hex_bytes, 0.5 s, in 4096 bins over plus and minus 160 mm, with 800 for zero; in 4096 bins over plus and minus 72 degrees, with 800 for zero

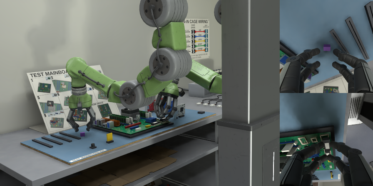R 84 340 1427, -31 92 -24, 61 0 -79, 11, tips 18 -12 147, 18 15 147, -18 8 147, -18 -4 147. L -254 352 1344, -2 98 20, -99 0 -12, 30, tips 18 23 146, 18 -23 146, -18 -23 147, -18 23 147. Base. Camera 1258, -1 16 99, 100 4 0

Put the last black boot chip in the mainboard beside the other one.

8027C68197EC8007FCFFF800800800800800800800800800800800800800800800800800800C30800800800800800800800800800800800800800800800
